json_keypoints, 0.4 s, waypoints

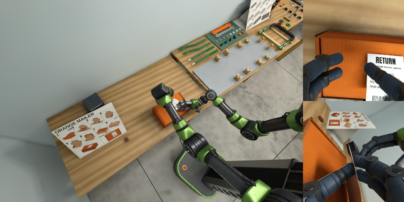R 564 -66 961, 65 76 -3, 31 -23 92, 0, tips 0 -4 144, 12 6 145, -12 8 145. L 665 -22 977, 0 0 -100, -29 -96 0, 29, tips 0 24 145, 12 -23 147, -12 -23 146. Base. Camera 514 377 1885, 23 -34 -91, -77 -64 5
{"right": {"points": [485.6, -157.0, 964.5, 560.8, -63.7, 952.1, 566.9, -68.4, 970.6], "thumb": [0.0, -4.3, 143.5], "index": [11.5, 5.8, 145.4], "middle": [-11.5, 7.8, 145.5]}, "left": {"points": [664.9, -22.1, 1097.5, 658.0, -46.0, 977.5, 672.3, 1.3, 977.4], "thumb": [0.0, 23.7, 145.4], "index": [11.5, -22.9, 146.6], "middle": [-11.5, -22.6, 146.5]}, "base": [0.0, 0.0, 0.000]}

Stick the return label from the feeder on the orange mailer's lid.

{"right": {"points": [483.9, -157.3, 963.6, 555.0, -63.0, 940.3, 565.3, -68.8, 956.9], "thumb": [0.0, 15.5, 131.9], "index": [11.5, -16.0, 132.5], "middle": [-11.5, -13.9, 133.5]}, "left": {"points": [626.8, -73.1, 1076.5, 620.0, -96.9, 956.5, 634.3, -49.7, 956.4], "index": [11.5, -23.0, 146.5], "middle": [-11.5, -22.7, 146.4]}, "base": [0.2, 0.1, 0.000]}
